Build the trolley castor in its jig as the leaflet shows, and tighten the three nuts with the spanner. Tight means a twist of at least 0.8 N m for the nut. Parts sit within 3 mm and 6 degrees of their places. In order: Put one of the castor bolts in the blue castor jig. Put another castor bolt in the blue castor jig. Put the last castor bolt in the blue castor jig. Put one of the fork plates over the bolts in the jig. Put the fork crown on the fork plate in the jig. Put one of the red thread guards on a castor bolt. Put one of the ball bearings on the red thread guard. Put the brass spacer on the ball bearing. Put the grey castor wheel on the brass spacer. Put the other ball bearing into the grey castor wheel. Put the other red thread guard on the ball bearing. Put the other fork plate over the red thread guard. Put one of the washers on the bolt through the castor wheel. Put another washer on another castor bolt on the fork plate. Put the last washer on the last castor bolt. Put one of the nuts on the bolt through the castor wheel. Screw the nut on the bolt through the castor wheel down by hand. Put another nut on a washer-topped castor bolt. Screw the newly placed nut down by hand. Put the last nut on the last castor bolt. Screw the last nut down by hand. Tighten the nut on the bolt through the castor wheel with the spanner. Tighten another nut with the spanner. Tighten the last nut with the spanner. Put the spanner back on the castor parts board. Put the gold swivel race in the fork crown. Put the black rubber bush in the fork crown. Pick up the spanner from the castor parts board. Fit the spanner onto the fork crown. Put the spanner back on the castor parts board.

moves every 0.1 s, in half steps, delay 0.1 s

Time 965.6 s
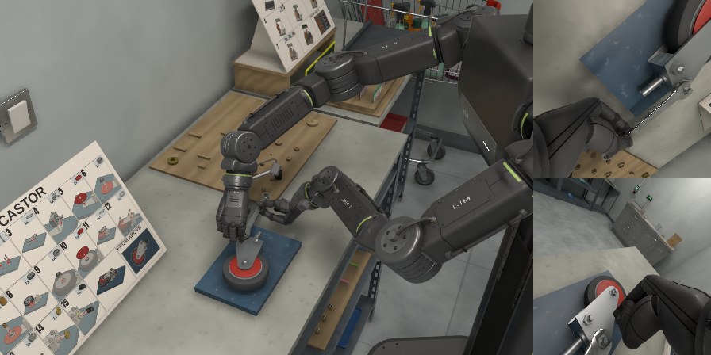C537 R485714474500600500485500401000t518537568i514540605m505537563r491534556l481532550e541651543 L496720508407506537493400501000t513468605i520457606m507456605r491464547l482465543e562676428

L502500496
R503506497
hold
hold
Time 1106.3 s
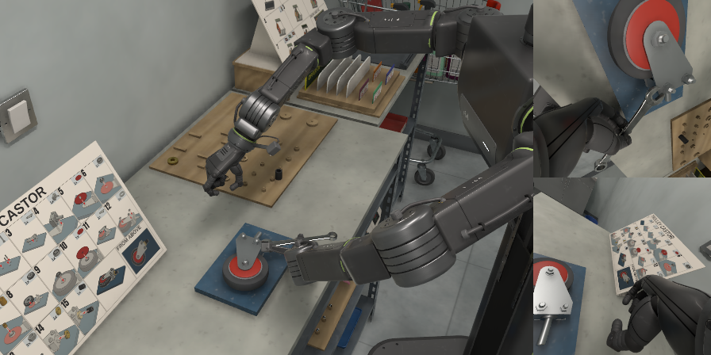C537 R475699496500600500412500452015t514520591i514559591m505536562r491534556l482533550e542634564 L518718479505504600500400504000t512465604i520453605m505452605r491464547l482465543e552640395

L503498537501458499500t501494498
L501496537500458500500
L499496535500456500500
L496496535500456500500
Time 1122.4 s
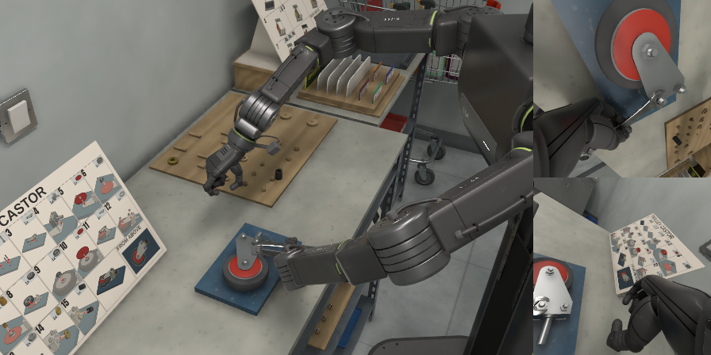C537 R475699497500600500412500452015t514520591i514559591m505536562r491534556l482533550e542634564 L513719479509500600500400500000t514456602i521453605m506457604r491464547l482465543e551643398

hold
hold
L501498492500508500500
L501498486500518500500
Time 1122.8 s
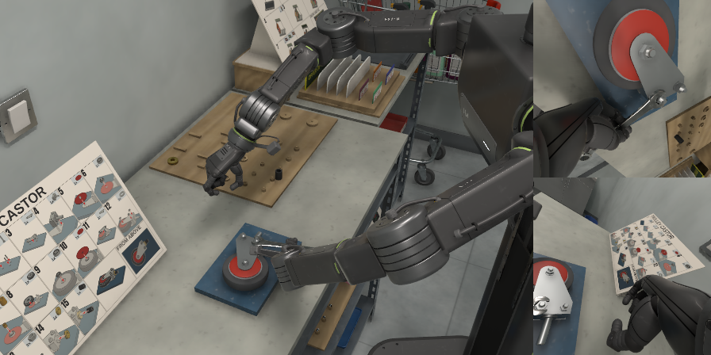C537 R475699497500600500412500452015t514520591i514559591m505536562r491534556l482533550e542634564 L513719479511500599500400500000t514456602i521453605m506457604r491464547l482465543e551643399

L501498486
hold
hold
hold
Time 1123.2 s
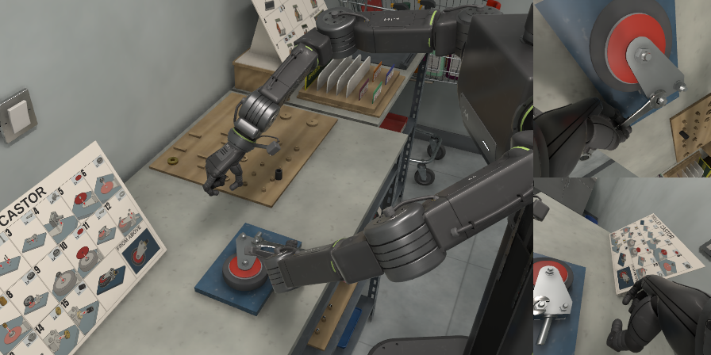C537 R475699497500600500412500452015t514520591i514559591m505536562r491534556l482533550e542634564 L513719477519500598500400500000t514456602i521453605m506457604r491464547l482465543e551644400

hold
L501498492500510500500
L499500487500518500500
L498500489500518500500
hold
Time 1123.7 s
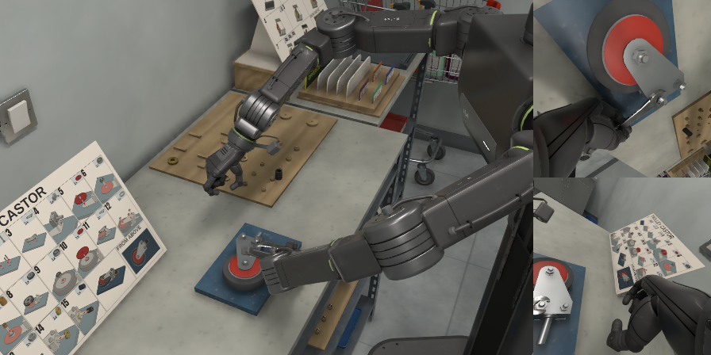C537 R475699497500600500412500452015t514520591i514559591m505536562r491534556l482533550e542634564 L513719476525500597500400500000t514456602i521453605m506457604r491464547l482465543e550644401

hold
hold
hold
L499498490500508500500
L497498484500516500500
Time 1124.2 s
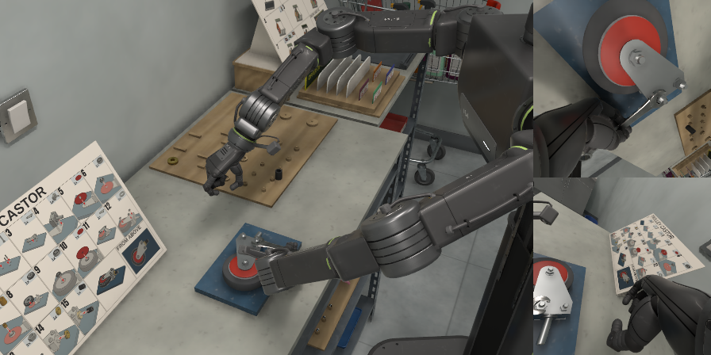C537 R475699497500600500412500452015t514520591i514559591m505536562r491534556l482533550e542634564 L513719475528500596500400500000t514456602i521453605m506457604r491464547l482465543e550645403

L498498486499516501500
hold
hold
hold
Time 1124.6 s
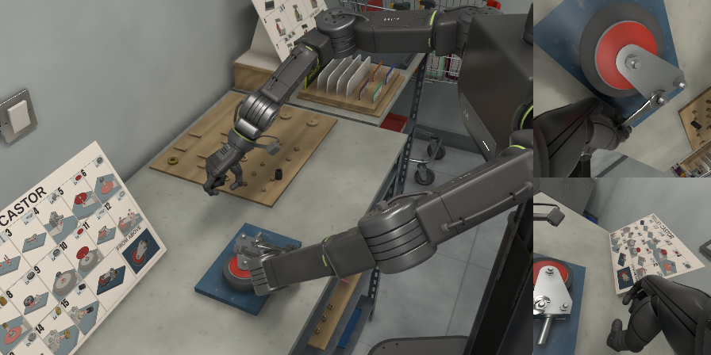C537 R475699497500600500412500452015t514520591i514559591m505536562r491534556l482533550e542634564 L512719474536501593500400500000t514456602i521453605m506457604r491464547l482465543e549645405

hold
Lt501489495i498506498m499505497
L500496497t499500500i500501500m500501500
L500496494t500501500i500499500m500499500
L499496490t499510501i500495500m500494500r500500501l500500502
L498498486t499511501i500497500m500494500r500502505l500502504
